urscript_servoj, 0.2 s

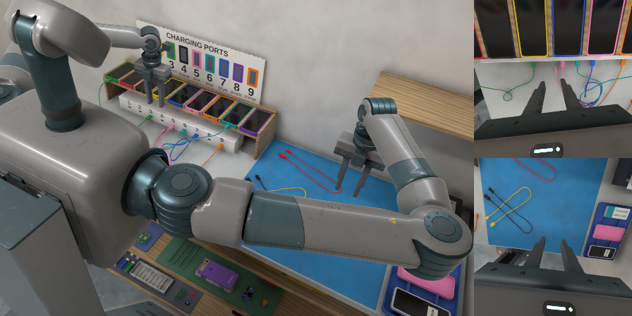R joints 96 77 -91 111 93 -94 35, 500 -490 1097, 0 0 -100, -1 -100 0, 40. L joints 89 45 -97 94 88 -82 56, 645 289 1006, 0 1 -100, 12 -99 -1, 40. Torso joints 806. Base. Camera -280 -501 1839, 66 31 -68, 47 -88 6
servoj([1.6790, 1.3406, -1.5968, 1.9362, 1.6177, -1.6372, 0.6027]) # right
rq_move(176) # right
servoj([1.5551, 0.7834, -1.6954, 1.6366, 1.5411, -1.4381, 0.9755]) # left
rq_move(176) # left
set_torso([0.806])
set_base([0.000, 0.000, 0.0000])

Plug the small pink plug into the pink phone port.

servoj([1.6796, 1.3411, -1.5964, 1.9382, 1.6182, -1.6375, 0.6041]) # right
servoj([1.4614, 0.7504, -1.7072, 1.6080, 1.4791, -1.3549, 1.0038]) # left
set_base([0.000, 0.000, 0.0001])
